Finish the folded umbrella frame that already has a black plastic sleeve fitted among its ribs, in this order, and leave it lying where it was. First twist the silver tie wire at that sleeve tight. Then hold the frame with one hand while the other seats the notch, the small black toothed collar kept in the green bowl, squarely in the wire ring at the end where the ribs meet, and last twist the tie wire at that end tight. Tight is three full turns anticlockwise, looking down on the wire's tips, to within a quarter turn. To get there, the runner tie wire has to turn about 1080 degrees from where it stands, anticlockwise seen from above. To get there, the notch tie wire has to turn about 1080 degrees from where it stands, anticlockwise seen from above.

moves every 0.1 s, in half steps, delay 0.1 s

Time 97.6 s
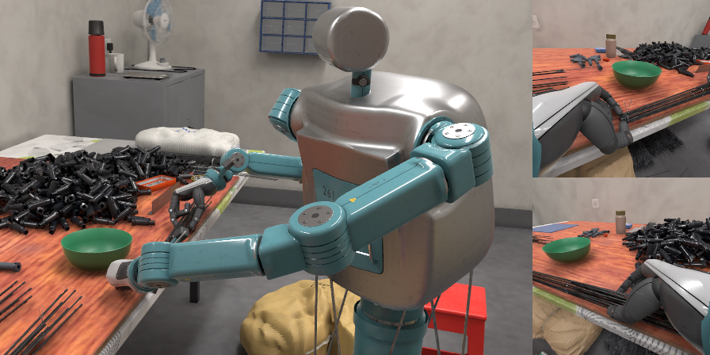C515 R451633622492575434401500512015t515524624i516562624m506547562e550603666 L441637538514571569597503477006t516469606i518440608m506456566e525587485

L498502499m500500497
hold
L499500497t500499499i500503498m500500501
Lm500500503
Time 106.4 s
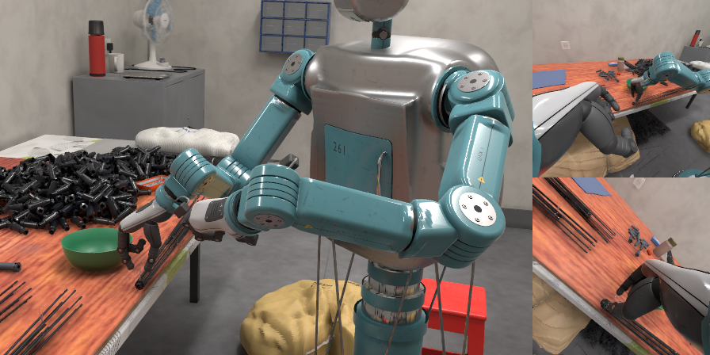C515 R441625538500600500401500513010t515529625i515564625m506544575e483598603 L486589487514571569597503477024t516480607i516425608m506457574e571571459

hold
R502500501t500506500i500496501
hold
Rt500506500i501495500
Rt500506500i501492500
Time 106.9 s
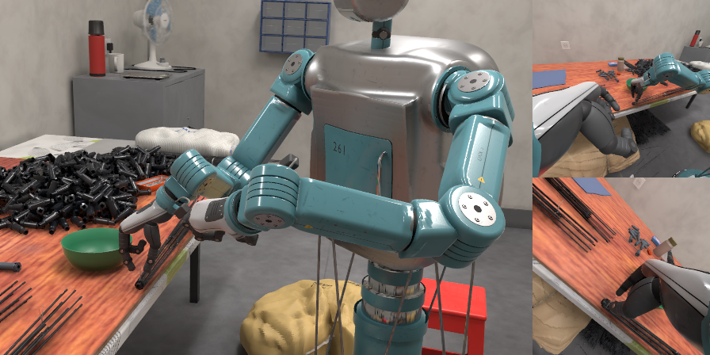C515 R441625538500600500401500513004t515534625i515561626m506544575e484598603 L486589487514571569597503477024t516480607i516425608m506457574e571571459

Rt500505500
Rt500505500i501493500
R500500500500498500500t500504500i501494499
Rt500505498i501493498m500499499
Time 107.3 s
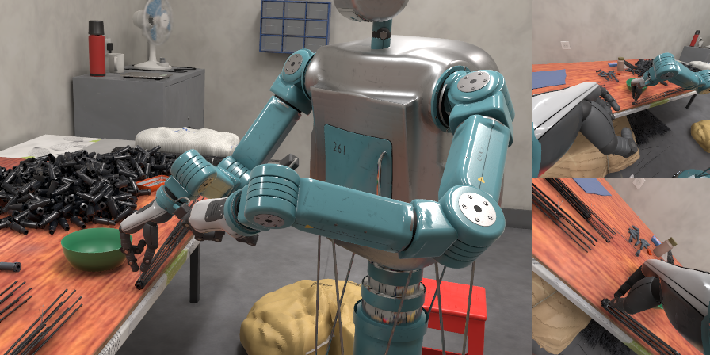C515 R441625538500600500401500513000t516539625i516555626m506544575e484598603 L486589487514571569597503477024t516480607i516425608m506457574e571571459

R500500500500498500500t500509497i501489497m500500497
R500500500500496500500t500510496i501490496
R500500500500492500500m500500497
R500500500501488498500t501509497m500500497
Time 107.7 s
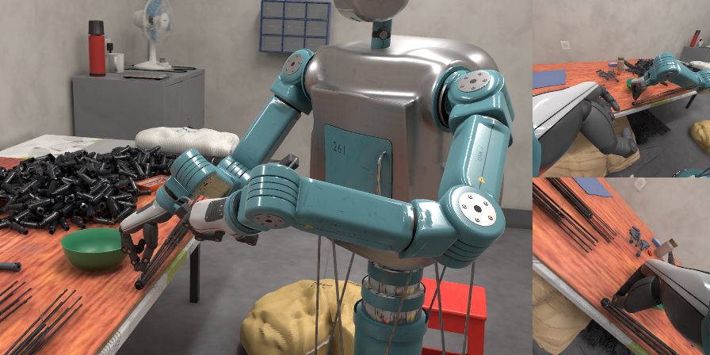C515 R441625538500600500401500511000t515542624i517549625m506544572e483598604 L486589487514571569597503477024t516480607i516425608m506457574e571571459

R500502500501480498500t501507499i500497499m500500497
R500502500500470500500m500500497e484498533
R500502500500456500500t502508498i500498499m500500497
R500502500500444500500t503509497i501496498m500500497
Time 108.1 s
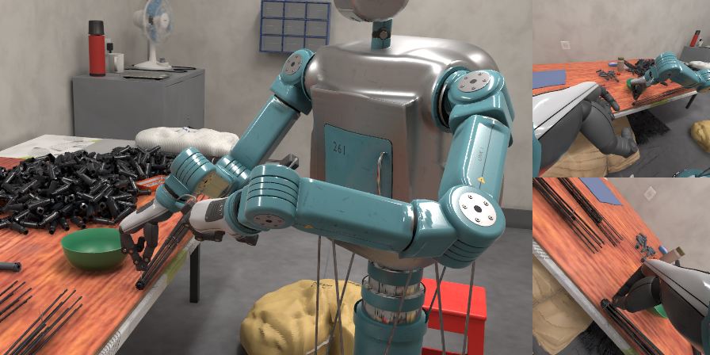C515 R441625538500600500400500492000t513541625i517546624m506544568e480597610 L486589487514571569597503477024t516480607i516425608m506457574e571571459

R500502500500438500500t503510497i501495498m500500497
R499502502500436500500t503511497i501495498m500500497
R500502500500436500500t503512496i501494498
R500502500501436498500t504513495i501493497m500501498
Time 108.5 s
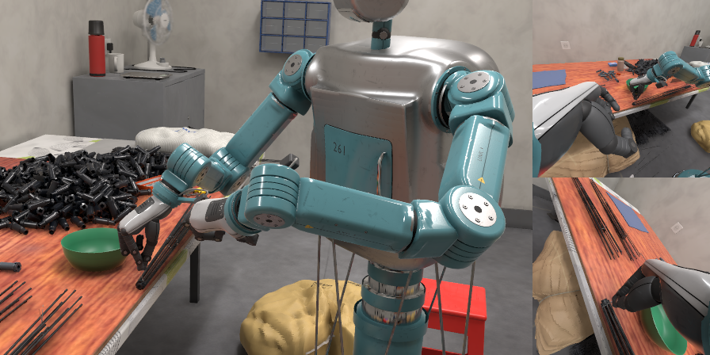C515 R441625538499600500411500454000t512541625i518545623m506544565e477596619 L486589487514571569597504477024t516480607i516425608m506457574e571571459

R500502500499436497500t504512496
R498502499499436497500
R498502499500436500500t503510497
R500502500500436500500
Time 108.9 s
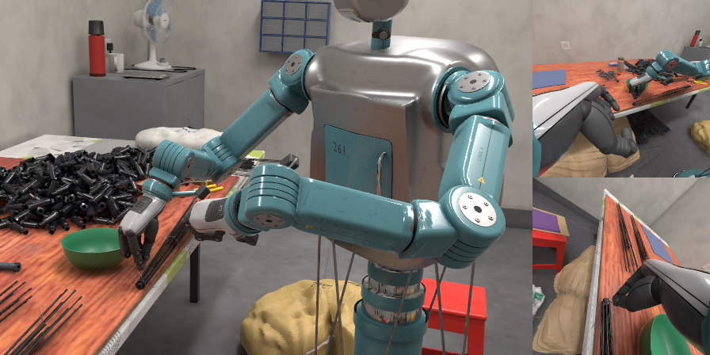C515 R441625538500600500441500419000t513543624i517546624m506545563e472590627 L486589487514571569597503477024t516480607i516425608m506457574e571571459

R500502500499438497500
R497504501499438497500
R498502499500436500500
R500502500500436500500
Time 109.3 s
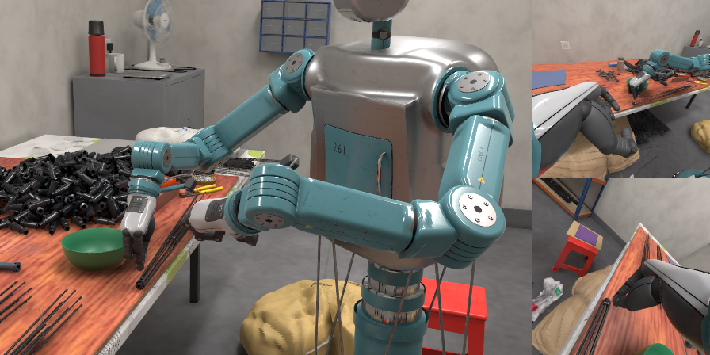C515 R441625538500600500484500401000t512543624i517546624m506545563e466584629 L486589487514571569597503477024t516480607i516425608m506457574e571571459

R500502500500438500500
R500502500500438500500
R500502500500436500500
R500502500500438500500
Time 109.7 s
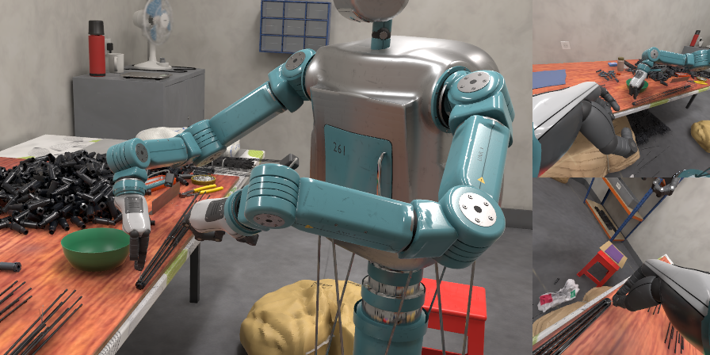C515 R441625538500600500530500405000t513543624i517546624m506545563e463580623 L486589487514571569597503477024t516480607i516425608m506457574e571571459

R501502498502444501500
R501502498502452501500
R500502500502466501500
R500504500502478501500t502508497i501493497m500500499
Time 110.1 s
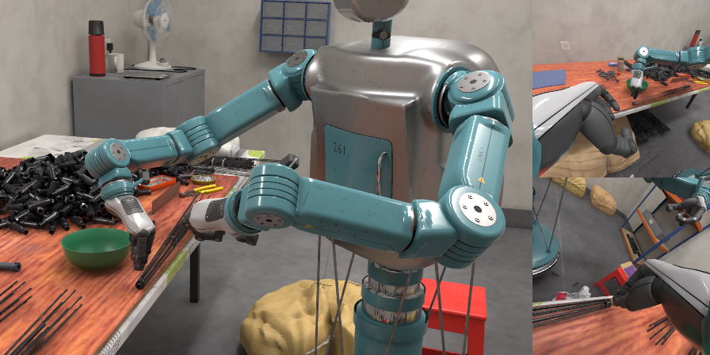C515 R441624538500600499566500425000t513543624i517547624m506545563e460577613 L486589487514571569597503477024t516480607i516425608m506457574e571571459

R500502500500488500500t502506498
Rt502507498
Rt503509497i502491496
R500502500502500501500
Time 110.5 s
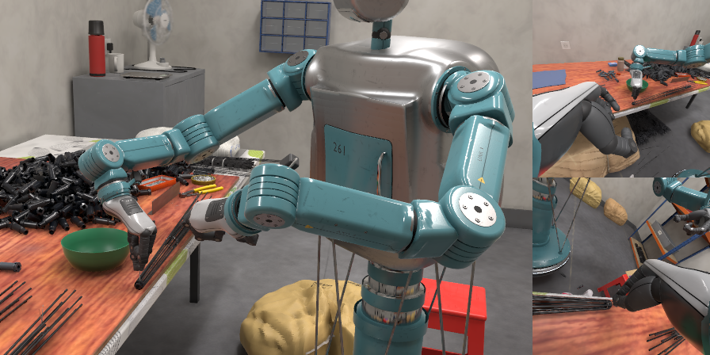C515 R441625538500600499574499432000t512543624i517547624m506545562e460575610 L486589487514571569597503477024t516480607i516425608m506457574e571571459

hold
Rt501507498i500493497
Rt500502499i500498499
R500504500500502500500t500499500i500501500
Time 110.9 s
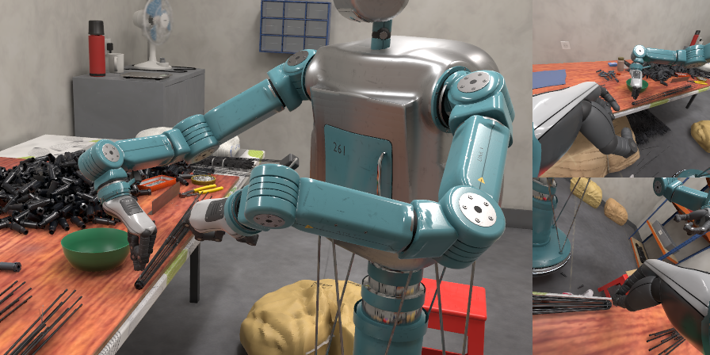C515 R441624538500600500574500432000t513544624i519547624m506545562e460575610 L486589487514571569597503477024t516480607i516425608m506457574e571571459

Rt501499500
R500502500500504500500t501498500i500503500
R500502500500506500500t501498500i499504500
R498500499500510500500t501493500i499509501m500499502
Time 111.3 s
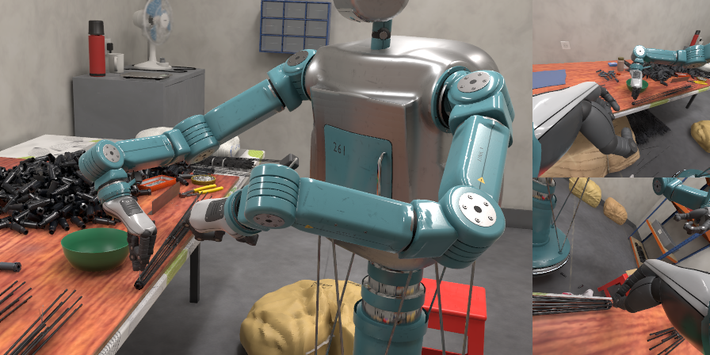C515 R441625538500600500573500431000t512541624i519547624m506545562e460575610 L486589487514571569597503477024t516480607i516425608m506457574e571571459

R498500499500520500500t503486500i498517502m500499506
R500500500500532500500t504483499i497521501m500499509
R499500502500556500500t502490500i497513501
R499500502500578500500t501497500i499504500m500501504
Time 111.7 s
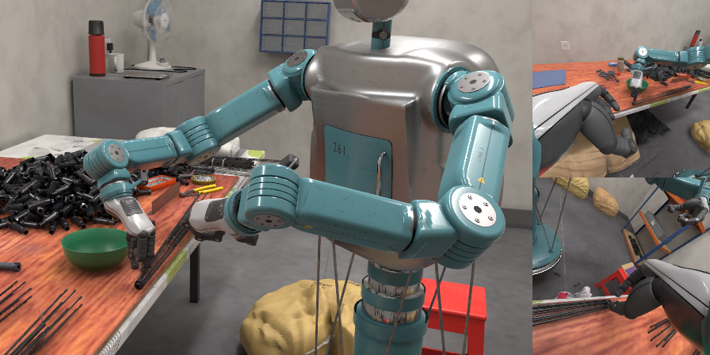C515 R441625538500600500562500421009t514530624i517563625m506544568e461577614 L486589487514571569597503477024t516480607i516425608m506457574e571571459

R499500502500588500500m500500502
R500500500498590499500t500502500i500498500m500500502
R500500500498590499500
R500500500500590500500m500500502
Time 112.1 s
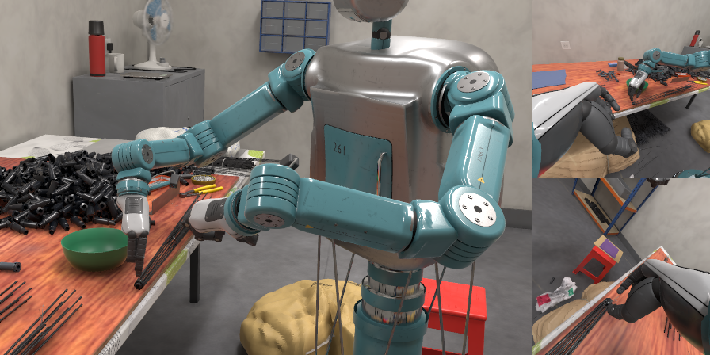C515 R441625538500600500497500400014t515527624i515567625m507544573e465583629 L486589487514571569597503477024t516480607i516425608m506457574e571571459

R500500500500592500500
R500500500500592500500
R500500500500592500500
R500502500500590500500
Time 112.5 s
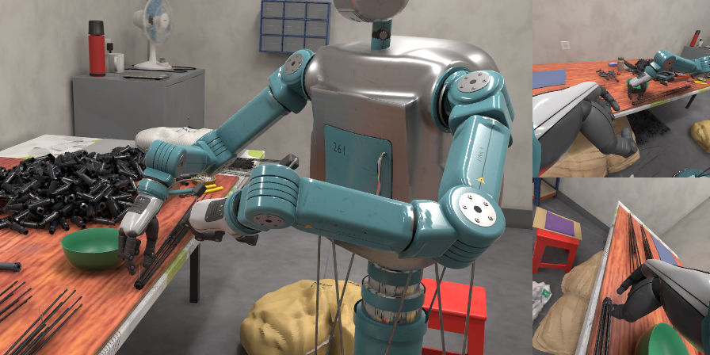C515 R441625538500600500443500418013t515527624i515567626m507544574e470589628 L486589487514571569597503477024t516480607i516425608m506457574e571571459

R500502500502580501500
R499500502502568501500
R501502503502550501500
R502502501502534501500
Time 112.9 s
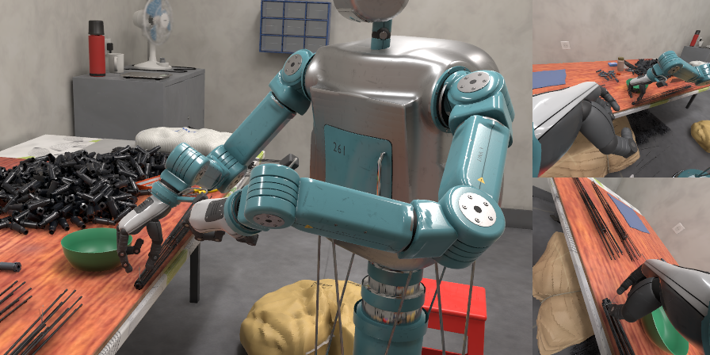C515 R441625538500600499407500464013t515527624i515567626m507544574e477595617 L486589487514571569597503477024t516480607i516425608m506457574e571571459

R500502500502516501500e502500484
R500500500
hold
R500500500500500500500
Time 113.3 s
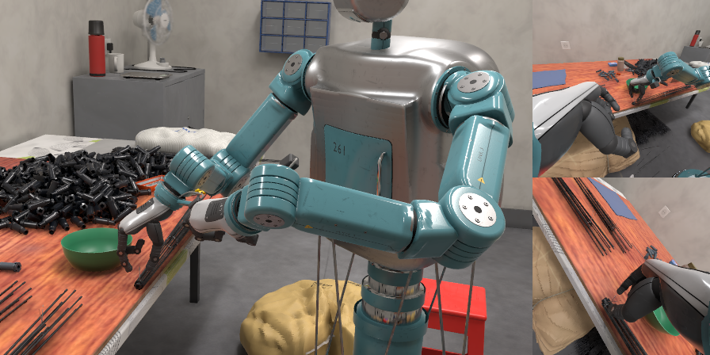C515 R441625538500600500402500478013t515527624i515567626m507544574e478596614 L486589487514571569597503477024t516480607i516425608m506457574e571571459

R500500500500502500500t500502500i500497500
R500500500500514500500t500504500i500495500
R497500501500526500500i500495500
R497500501500532500500t500504500i500495500
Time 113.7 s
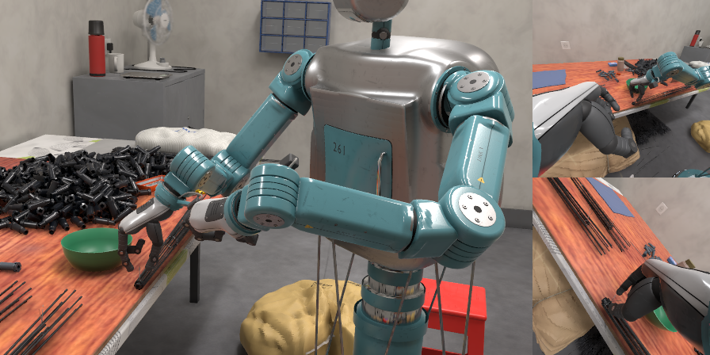C515 R441625538500600500401500485009t515530624i515564626m507544574e479596613 L486589487514571569597503477024t516480607i516425608m506457574e571571459

R499500502500530500500t500503500i501495500
R500500500502518501500t500503500i501495500
Rt500503500i501495500
Rt500504500i500495500
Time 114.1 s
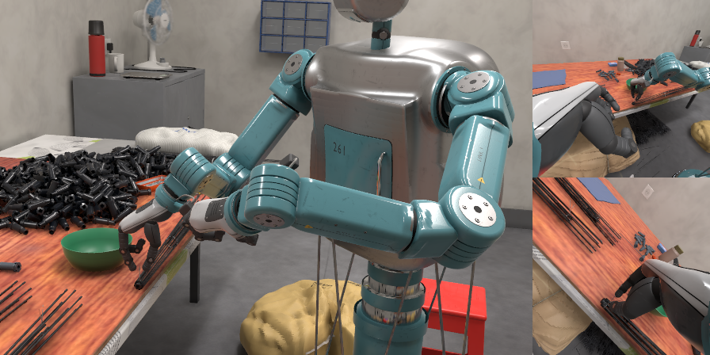C515 R440625539500600500400500502003t515533624i516558626m507544574e481597607 L486589487514571569597503477024t516480607i516425608m506457574e571571459

Ri501494500
R500500500500498500500t500504500i501494499
R500500500500496500500t500504500
R500502500500492500500t500504500
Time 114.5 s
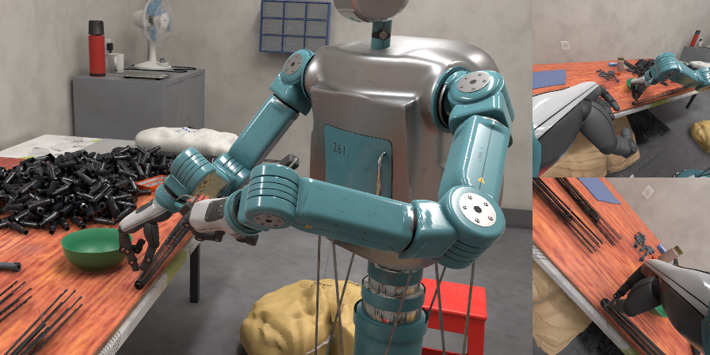C515 R440625539500600500400500501000t515537624i517551625m507544574e480597607 L486589487514571569597503477024t516480607i516425608m506457574e571571459

R500502500500488500500t500504500
R500500500500480500500t500501500
R500500500500470500500t500504498i500496498m500500499
R500500500500454500500t500507497i501491497m500500497e480490546
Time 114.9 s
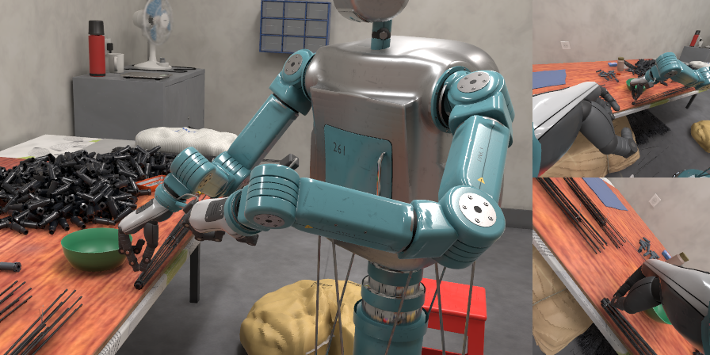C515 R440625539499600500401499486000t516540624i517550625m507544574e479597611 L486589487514571569597503477024t516480607i516425608m506457574e571571459

R500500500499442497500i501492497
R498500499499436497500m500500497
R500500500500436500500t500507497i501493497m500500497
R500500500500436500500m500500497
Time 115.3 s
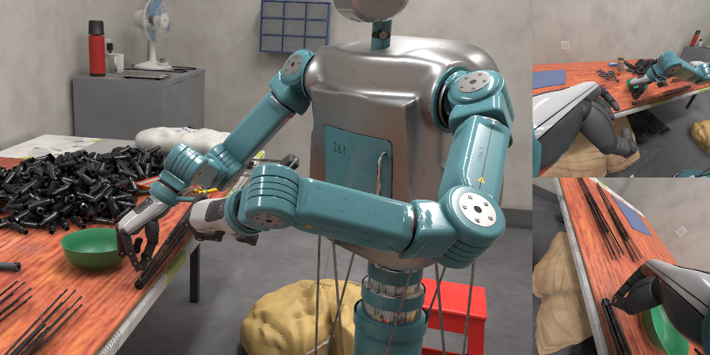C515 R440625538500600500414500449000t515541623i517548624m507544571e475594620 L486589487514571569597503477024t516480607i516425608m506457574e571571459

R500500500498434499500m500500497
R498500499498434499500m500500497
R498500499500436500500m500500497
R500500500501436498500t501507498m500500497
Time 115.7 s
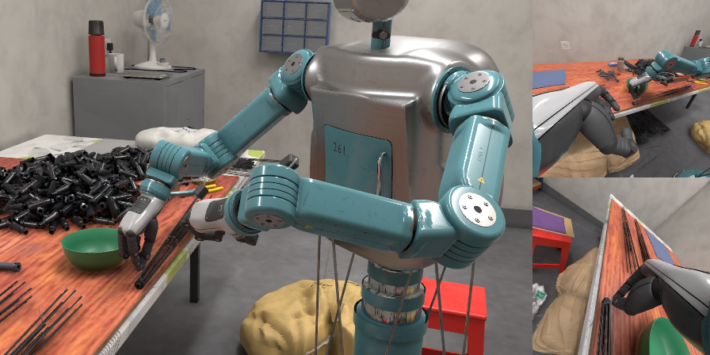C515 R440625538499600500452500412000t515541623i517548624m507544566e469587629 L486589487514571569597503477024t516480607i516425608m506457574e571571459

R500500500499436497500m500500497
R498500499498436499500
R500500500500434500500m500501498
R500500500500434500500
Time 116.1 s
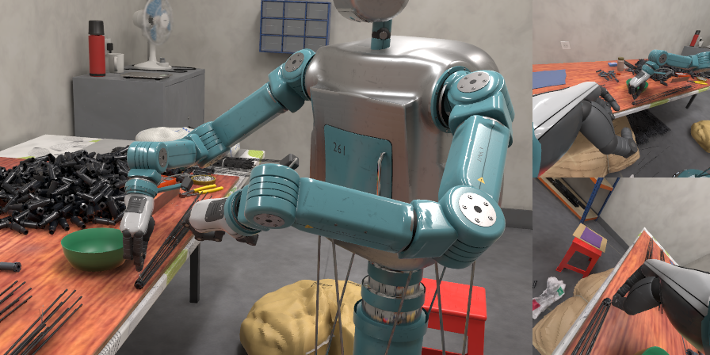C515 R440625538500600500491500400000t515541623i517548624m507544564e465583630 L486589487514571569597503477024t516480607i516425608m506457574e571571459

R501502498501436498500
R501502498501436498500
R500500500500434500500
R500500500500434500500
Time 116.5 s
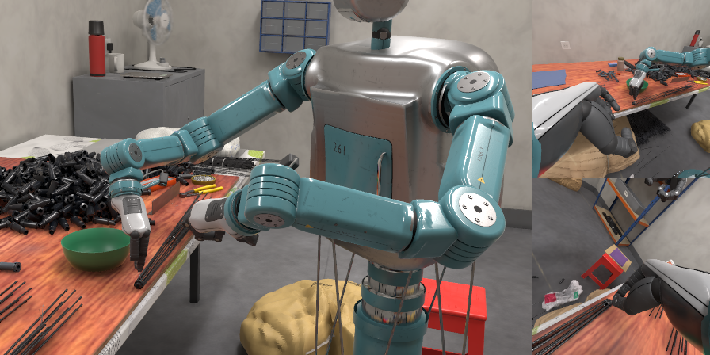C515 R441625538500600500538500408000t515541623i517548624m507545563e461579623 L486589487514571569597503477024t516480607i516425608m506457574e571571459

R501500498500436500500
R501500498500444500500
R500500500499454502500
R500502500499466502500
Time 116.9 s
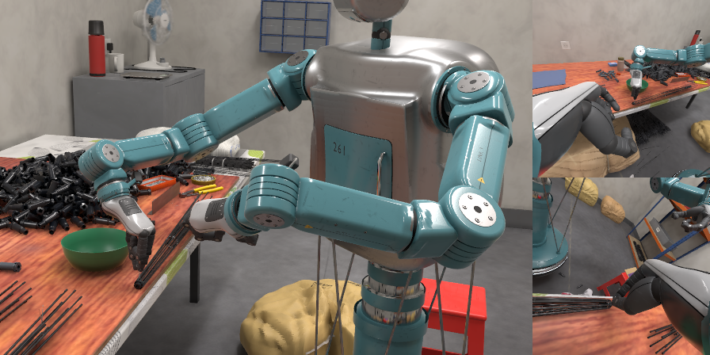C515 R441625538500600500574500433000t515541623i517548624m507545563e459575611 L486589487514571569597503477024t516480607i516425608m506457574e571571459

R500502500502476501500t501506498i501494498
R500500500502488501500t501504499i501496499
Rt501502499i500497499
R500502500500500500500i500498499m500500502
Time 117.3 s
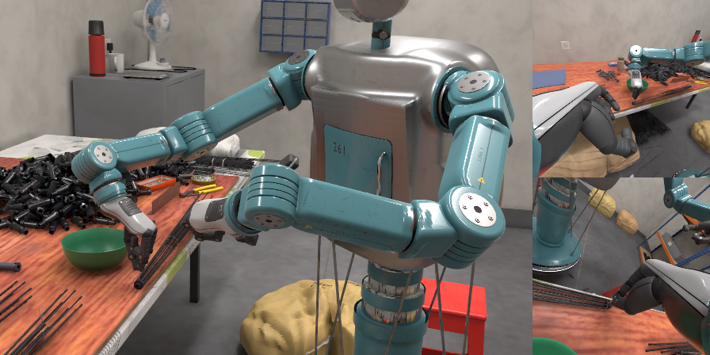C515 R441625538500600500583500445000t515541623i517549625m507545563e459572605 L486589487514571569597503477024t516480607i516425608m506457574e571571459

Rm500499503
Rt501502500
hold
Rt500501500i500499500m500501499
Rt500500499i500501500m500501498
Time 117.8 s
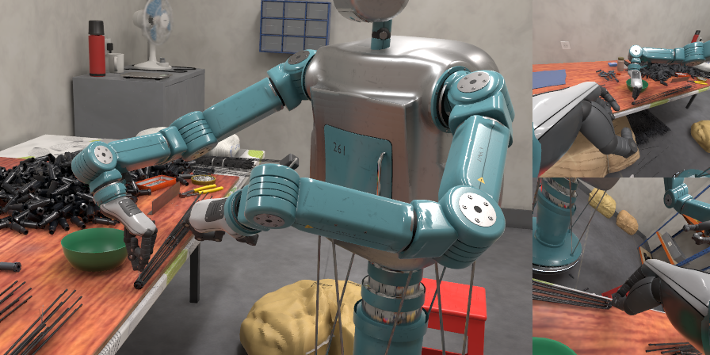C515 R441625538500600500583500444000t515541624i517549625m507544565e459572605 L486589487514571569597503477024t516480607i516425608m506457574e571571459

R499500502500502500500t500499500i500501500
R500500500500504500500t500498500i500502500
R500500500500506500500t500497500i499503500
R500500500500510500500t501493500i499509500m500499502
R500500500500520500500t500488500i498514500m500499505
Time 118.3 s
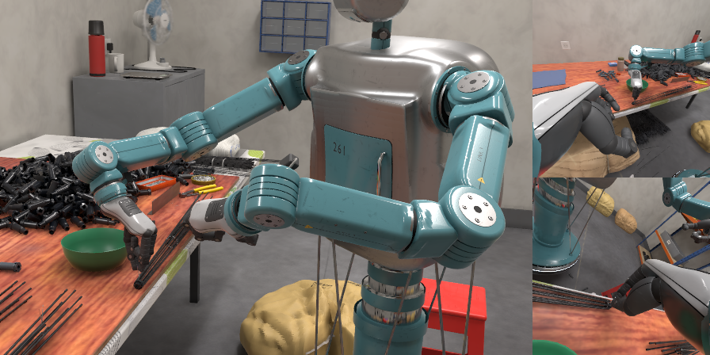C515 R441625538500600500582500442000t514539624i517551625m507545564e459573606 L486589487514571569597503477024t516480607i516425608m506457574e571571459

R500500500500532500500t501490501i499513501m500500505
R498500499500554500500t500495501i499508501m500500504
R498500499500574500500e508520575
R499500502498584499500m500500502
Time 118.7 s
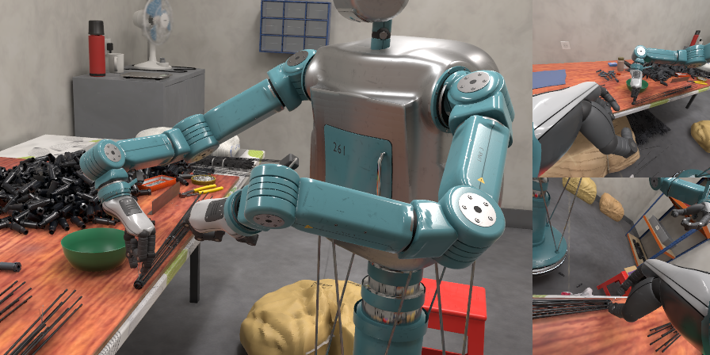C515 R441625538500600501565501424012t515528624i516564625m507544569e460576613 L486589487514571569597503477024t516480607i516425608m506457574e571571459

R499500502498588499500i500501500m500500502
R500500500500588500500
R500500500500588500500m499500502
R502500501498588499500t500499500m499500502
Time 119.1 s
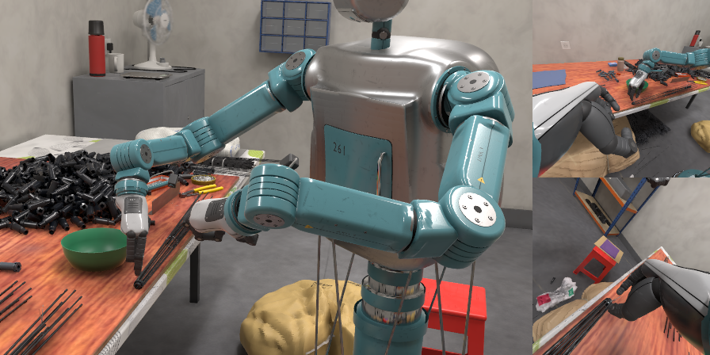C515 R440625538500600501507501400012t515528625i515566625m507544571e462580628 L486589487514571569597503477024t516480607i516425608m506457574e571571459

R500500500498588499500
R500500500500588500500m500500502
R498500499499588502500
R500500500499588502500
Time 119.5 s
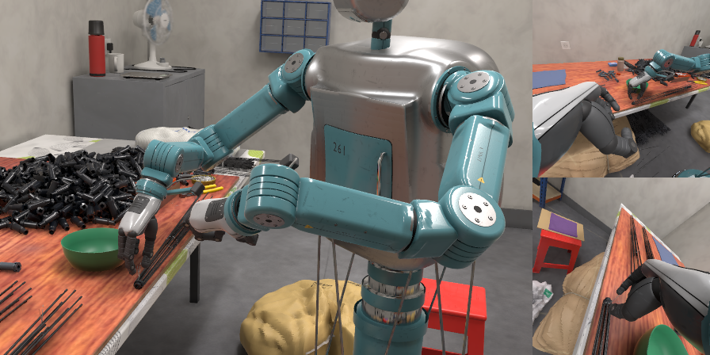C515 R440625538501600500446501416013t515528625i515566625m506544573e468586629 L486589487514571569597503477024t516480607i516425608m506457574e571571459

R499500502500588500500
R499502502502590501500
R500502500503588499500
R502502501503578499500
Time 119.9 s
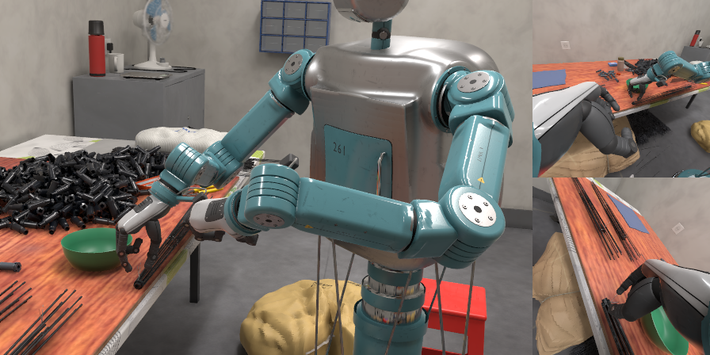C515 R440625538500600499406500466013t515527625i515566625m506544574e475594618 L486589487514571569597503477024t516480607i516425608m506457574e571571459

R502502501502564501500
R502502501504548501500
R502500501503532499500
R502500501503516499500
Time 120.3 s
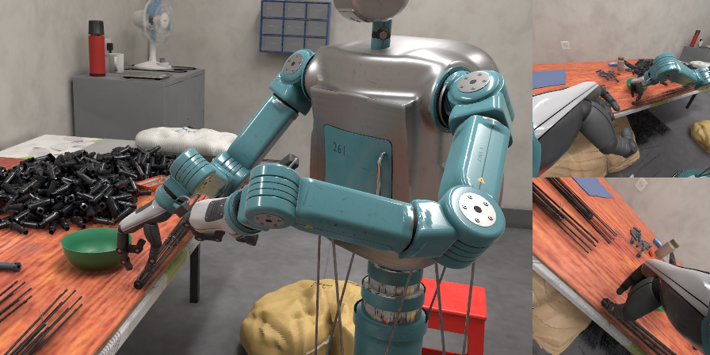C515 R440625539500600499401500514013t515527625i515566625m506544574e480596605 L486589487514571569597503477024t516480607i516425608m506457574e571571459

R500502500502506501500
hold
hold
R500500500500506500500t500504500i500497500
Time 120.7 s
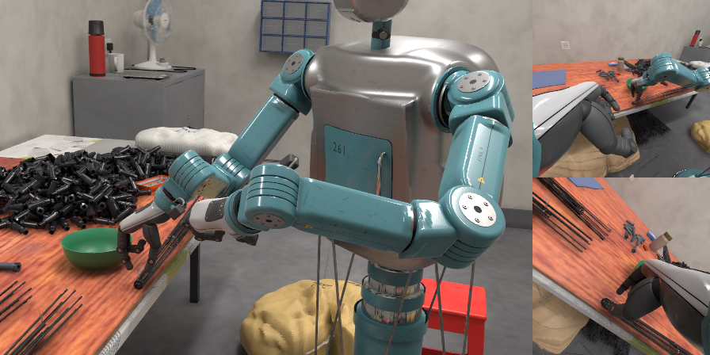C515 R440625539500600500402500521013t515527625i515566625m506544574e481596602 L486589487514571569597503477024t516480607i516425608m506457574e571571459

R500500500500512500500t500506500i500495500
R500500500500516500500i500495500
R499500502500516500500t500505500i500495500
Rt500505500i500495500
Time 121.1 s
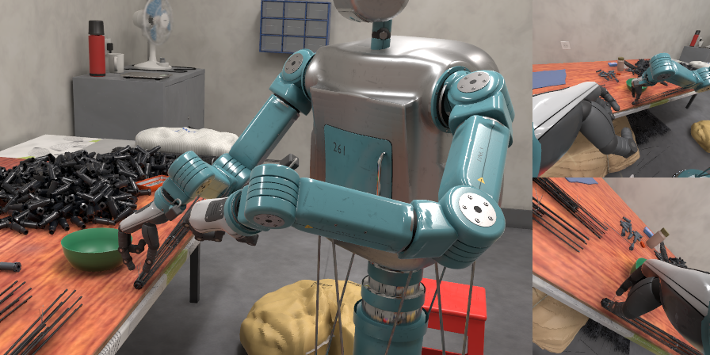C515 R440625539500600500404500528006t515532625i516562626m506544574e481596600 L486589487514571569597503477024t516480607i516425608m506457574e571571459

Rt500505500i500495500
Rt500505500i501494500
Rt500505500i501494500
R498500499500498500500t500505500i501494500
